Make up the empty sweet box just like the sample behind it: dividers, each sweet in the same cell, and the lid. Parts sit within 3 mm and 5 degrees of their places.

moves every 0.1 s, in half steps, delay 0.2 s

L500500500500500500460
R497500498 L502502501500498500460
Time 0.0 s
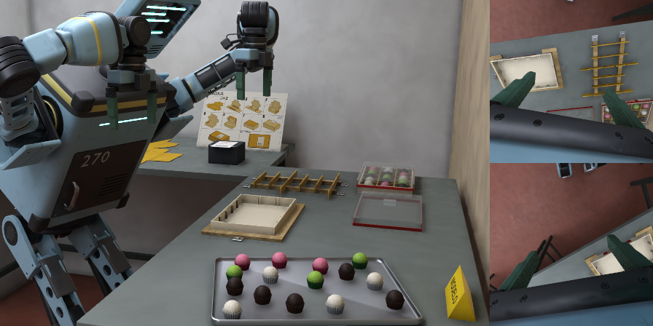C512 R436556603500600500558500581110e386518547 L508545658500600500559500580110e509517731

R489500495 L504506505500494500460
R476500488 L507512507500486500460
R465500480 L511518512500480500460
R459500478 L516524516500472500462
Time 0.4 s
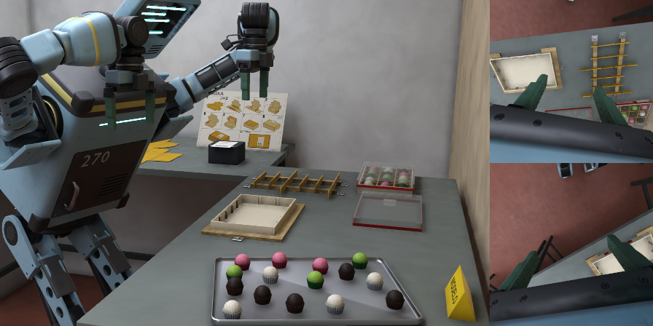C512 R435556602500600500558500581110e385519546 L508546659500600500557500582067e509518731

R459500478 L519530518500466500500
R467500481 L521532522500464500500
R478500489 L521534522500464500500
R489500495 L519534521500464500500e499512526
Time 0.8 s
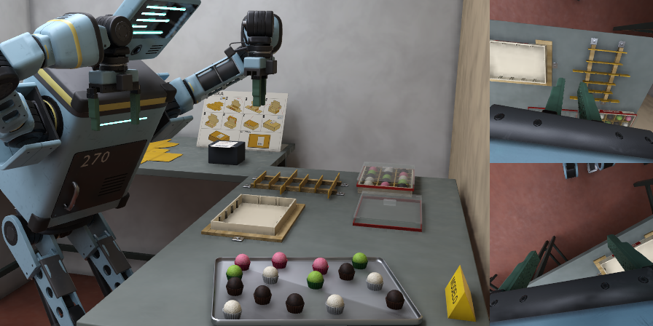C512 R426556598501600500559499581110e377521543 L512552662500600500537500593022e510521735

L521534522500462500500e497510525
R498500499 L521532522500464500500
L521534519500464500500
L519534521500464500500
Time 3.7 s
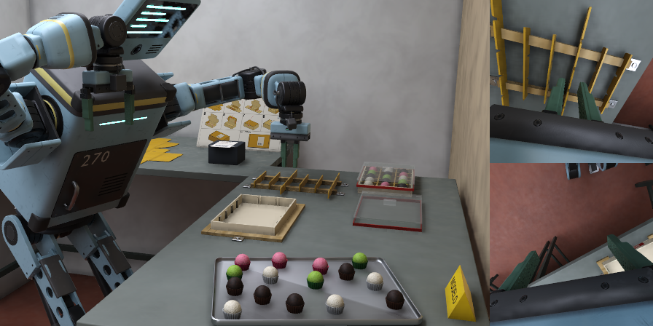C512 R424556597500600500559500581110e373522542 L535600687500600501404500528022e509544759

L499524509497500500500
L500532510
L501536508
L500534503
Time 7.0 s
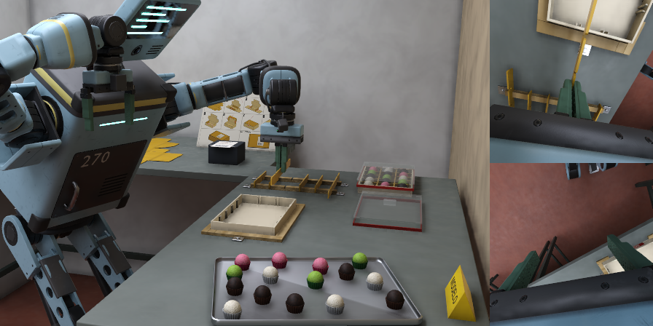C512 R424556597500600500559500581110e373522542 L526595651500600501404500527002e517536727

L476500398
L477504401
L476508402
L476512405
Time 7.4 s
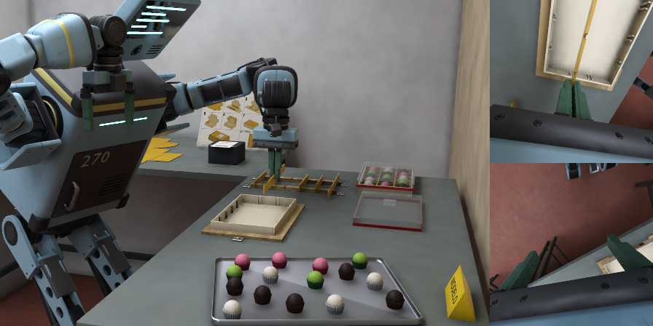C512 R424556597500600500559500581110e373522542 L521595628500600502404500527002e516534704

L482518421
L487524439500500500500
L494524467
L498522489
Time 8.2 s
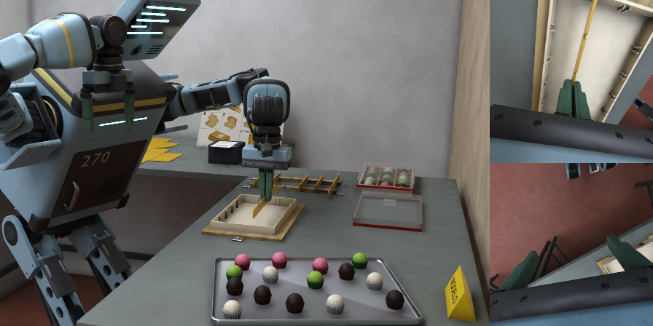C512 R424556597500600500559500581110e373522542 L515602604500600502404500527002e509540680

hold
L500502500
L500506500
L500508500
L499508502501502498500
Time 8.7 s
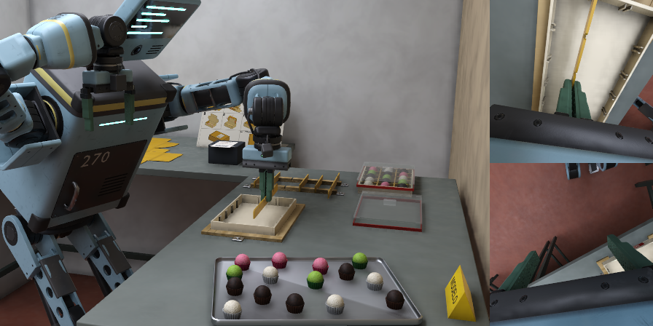C512 R424556597500600500559500581110e373522542 L515602604500600502404500527002e509540680

L499508502
L498510499
L498510499
L500510500e498496499
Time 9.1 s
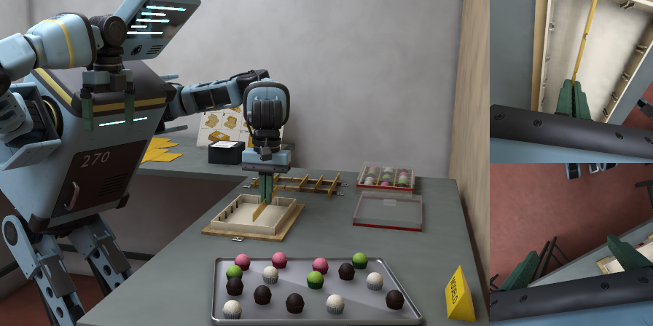C512 R424556597500600500559500581110e373522542 L515604604501600502404500528002e509541680

L500508500
L500504497
L500506497
L501508498497500500500
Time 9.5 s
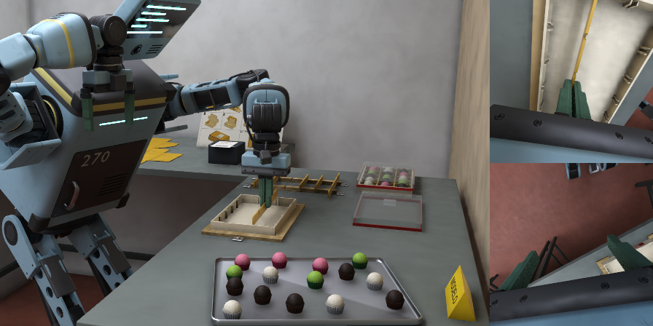C512 R424556597500600500559500581110e373522542 L515606604501600502404500528002e509541679

L500510500
L499510502497500500500
L499510502497500500500
L502512501
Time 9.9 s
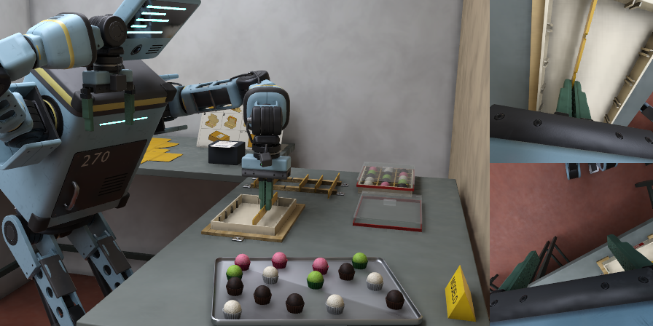C512 R424556597500600500559500581110e373522542 L515608604500600501404500528002e509542680

L502512501
L500512500
L500510500
L500510500
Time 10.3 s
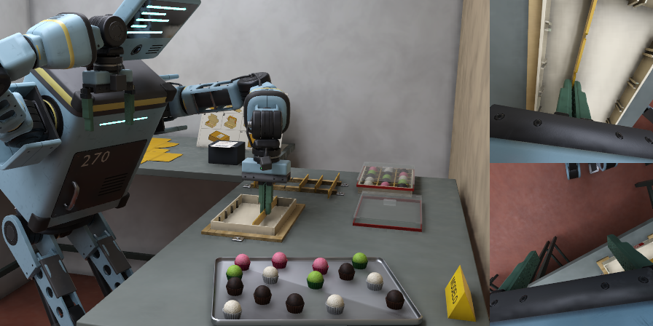C512 R424556597500600500559500581110e373522542 L515610604500600500404500528002e510543680

hold
L500502500
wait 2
L500502500502500501512
hold
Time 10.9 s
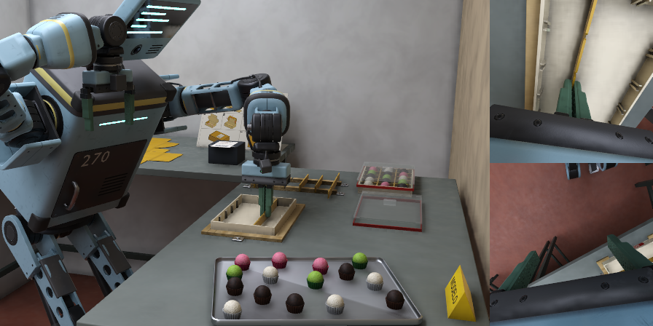C512 R424556597500600500559500581110e373522542 L515612604500600499404500528002e510544680

L500500500500500500500
hold
hold
hold
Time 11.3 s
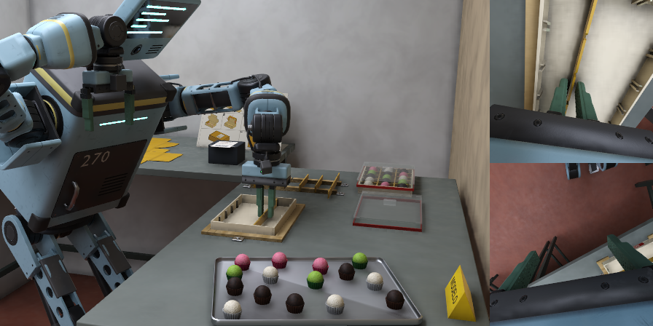C512 R424556597500600500559500581110e373522542 L515612604500600500404500528014e510544680

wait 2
L500488500
L502474501
L505456506
L512444518500500500508
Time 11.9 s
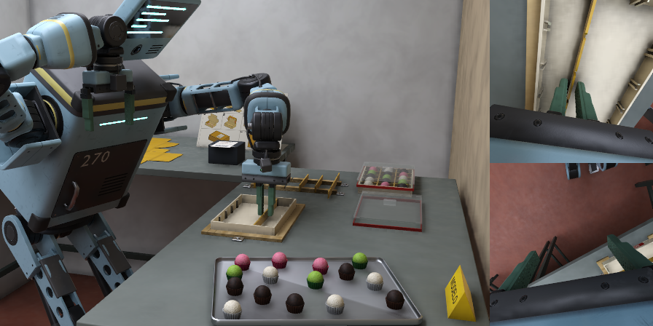C512 R424556597500600500559500581110e373522542 L515610604500600500404500528014e510544680

L529450545
L548466571
L561478584
L563484588
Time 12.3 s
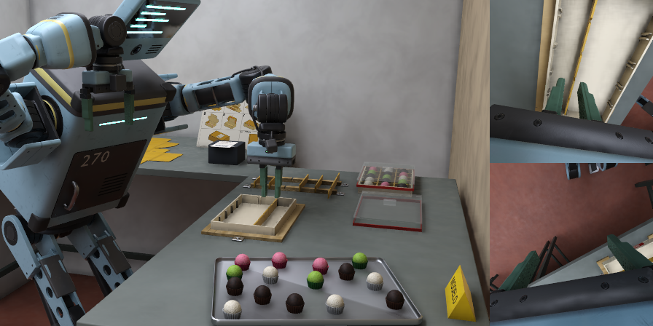C512 R424556596500600500559500581110e373522542 L519600611500600500404500528022e511539686

L561490587e517494580
L563494588e513496575
L563496588e510502573
L563500588e508506569
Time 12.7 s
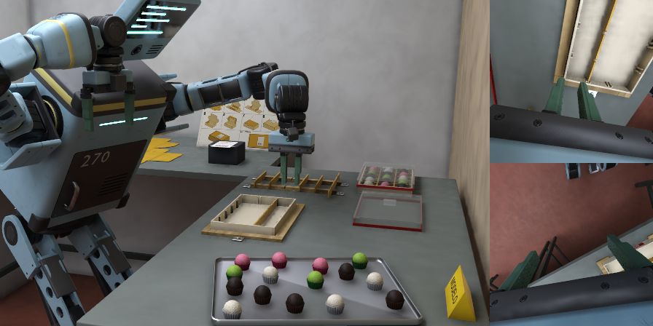C512 R424556597500600500559500581110e373522542 L533597629500600499404500528022e517537703

L561502587e504508567
L563502588e501508564
L563506588e499512560
L561508587e498510552
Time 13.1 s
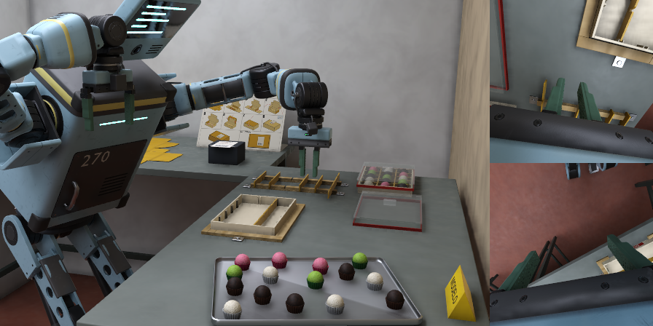C512 R424556597500600500559500581110e373522542 L547597649500600500404500528022e518538719

L559514586
L557518582
L548522568
L536524552
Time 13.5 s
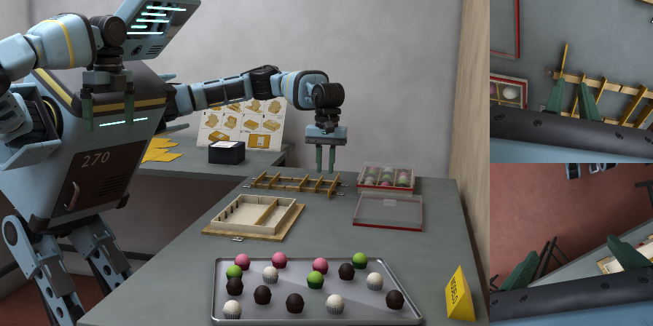C512 R424556597500600500559500581110e373522542 L560599668500600500404500528022e518541731

L523524531
L511520515
L502512504
L500504500
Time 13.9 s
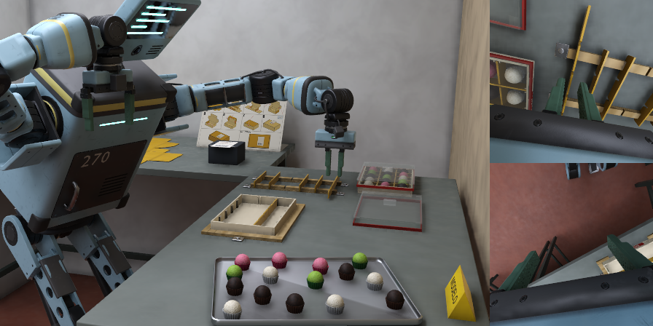C512 R424556597500600500559500581110e373522542 L567604677500600500404500528022e517544737

hold
hold
L502504504
L501508508500498500500
L502516511
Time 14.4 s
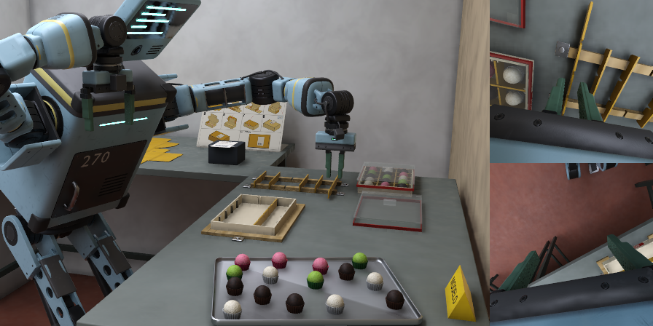C512 R424556597500600500559500581110e373522542 L567605678500600500404500528022e518545737

L501524508
L502524504
L500520500
L500514500
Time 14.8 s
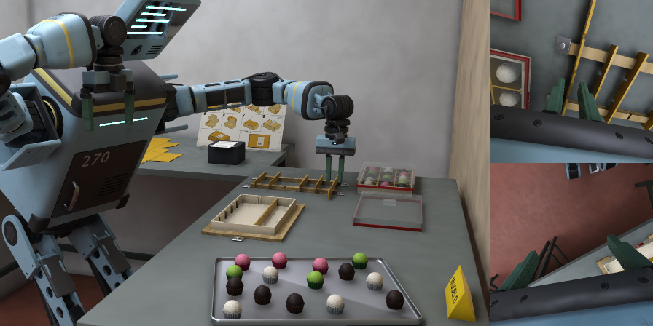C512 R424556597500600500559500581110e373522542 L568609680500600500404500527022e517547738

L500510500
hold
hold
L500498500500500500493
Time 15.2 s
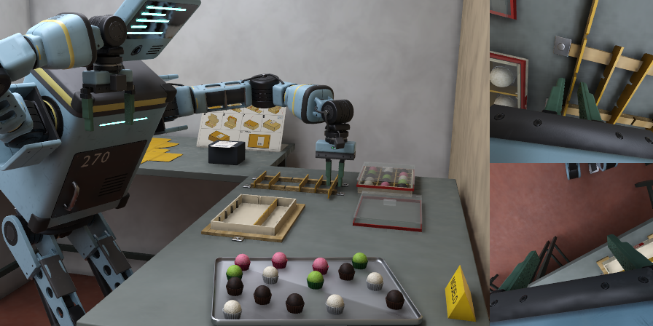C512 R424556597500600500559500581110e373522542 L568612680500600500404500527022e518548738

hold
L500500500500500500493
L500500500500500500494
hold
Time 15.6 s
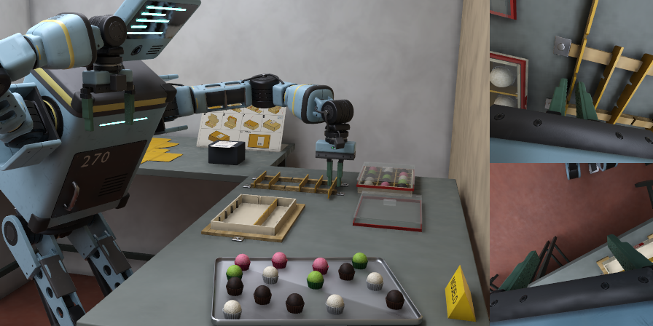C512 R424556597500600500559500581110e373522542 L568612680500600500404500527014e518548738

L500500500500500500497
hold
L500500500500500500497
hold
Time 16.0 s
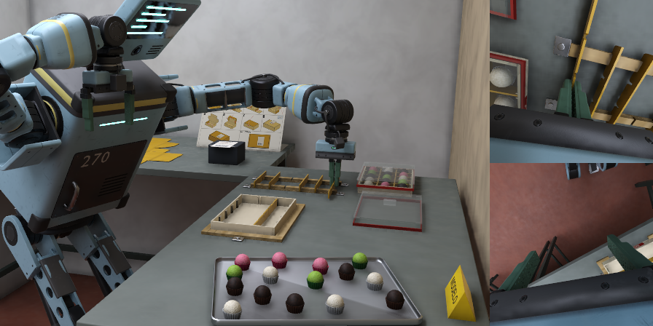C512 R424556597500600500559500581110e373522542 L568612680500600500404500527003e518548738

hold
L500500500500500500504
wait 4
L500490500
L498476499
L493458493
L485448482
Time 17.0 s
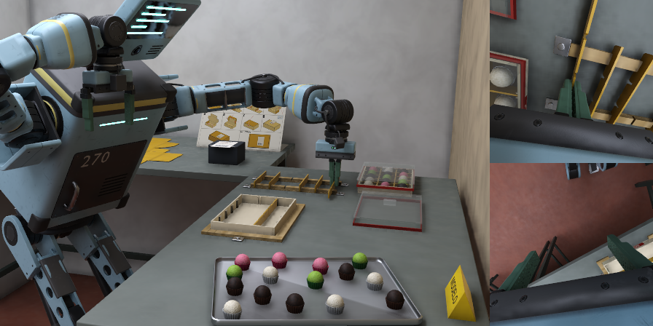C512 R424556597500600500559500581110e373522542 L568611680500600500404500527002e518548738

L466454461e500468483
L446466438502500501500e500472476
L435474425e503480468
L432482423e504484463
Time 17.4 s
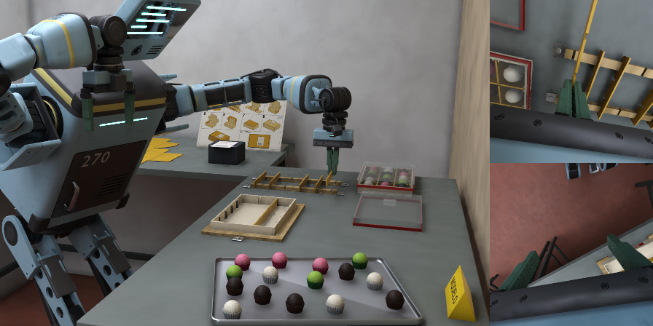C512 R424556597500600500559500581110e373522542 L564602675500600500404500527002e517543737

L432488423500500500500
L432490423
L432492423
L432494423
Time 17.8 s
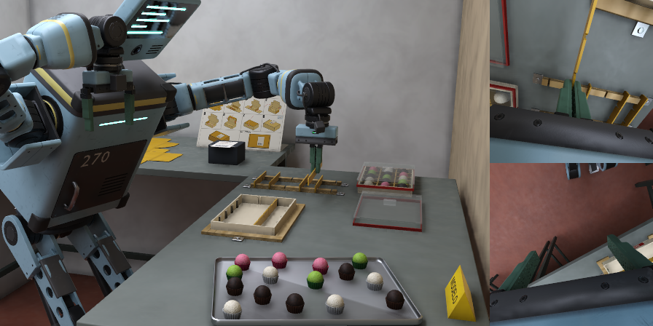C512 R424556597500600500559500581110e373522542 L549597659500600501404500527002e518539729

L432496423e498484437
L432498423502500501500
L430498422
L433502421
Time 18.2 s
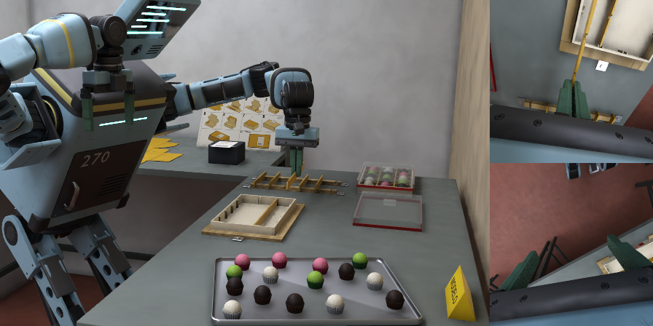C512 R424556597500600500559500581110e373522542 L534596642500600501404500527002e518536717

L435504422
L432508423e481494426
L434510424501502498500
L437514429
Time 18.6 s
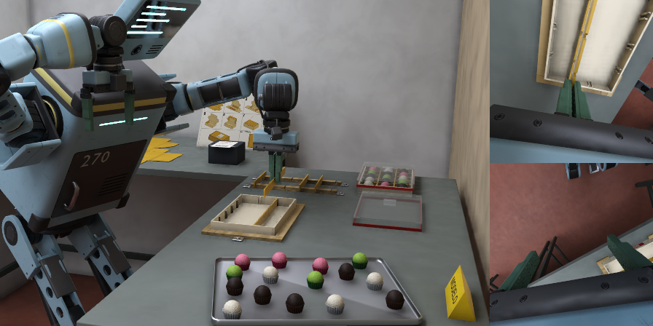C512 R424556597500600500559500581110e373522542 L519596625500600502404499527002e516535701

L448520442
L462526456
L480526476
L493522493
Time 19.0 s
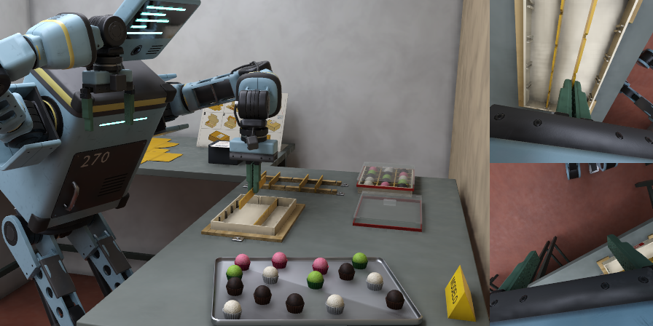C512 R424556596500600500559500581110e373522542 L506600610500600503404500528002e511536685

L500514500
hold
hold
hold
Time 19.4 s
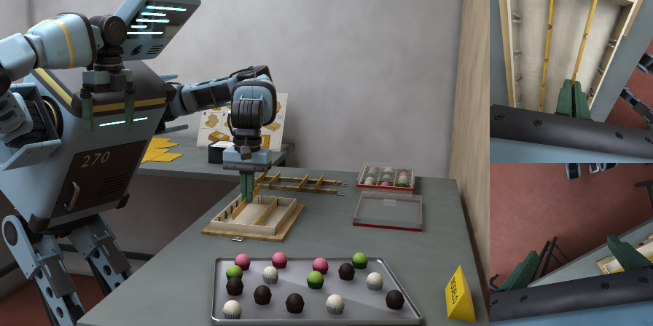C512 R424556597500600500559500581110e373522542 L503604607500600503404500528002e510538682

hold
L499500504498498499500
L499504504
L499508502
L500510500
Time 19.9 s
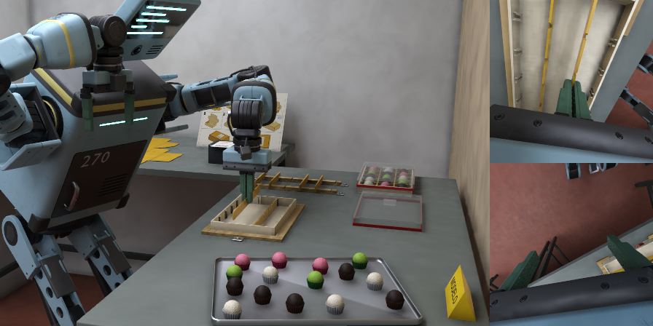C512 R424556597500600500559500581110e373522542 L503604608501600502404500527002e510538683

L500506497
L500504497
L500506497
L500508500497500500500
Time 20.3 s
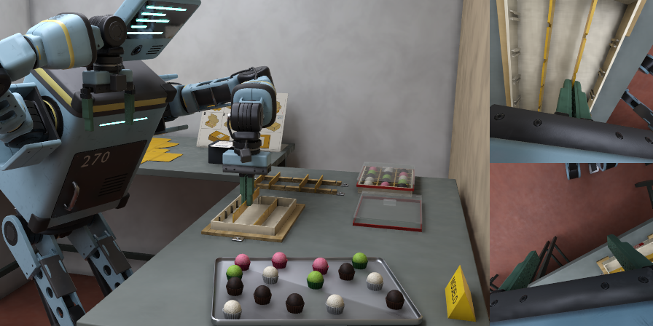C512 R424556597500600500559500581110e373522542 L503606607501600502404500527002e510539682

L502510501
L502512501497500500500
L499512502
L499512502
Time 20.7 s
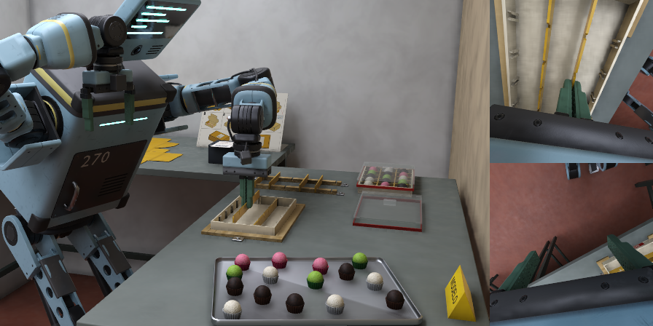C512 R424556597500600500559500581110e373522542 L503608607501600500404500527002e510540683

L500512500
L500512500
L500510500
L500508500
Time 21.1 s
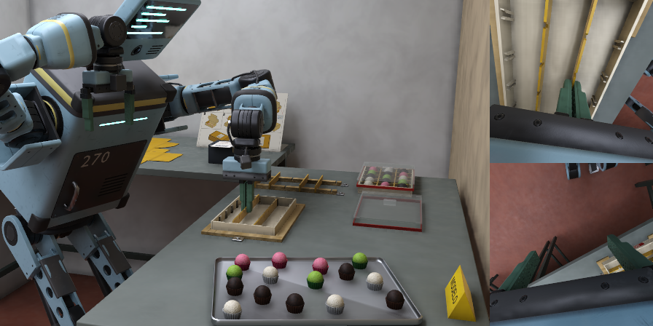C512 R424556597500600500559500581110e373522542 L503610607500600500404500527002e511541683

L500504500499500502500
hold
hold
L500500500500500500512
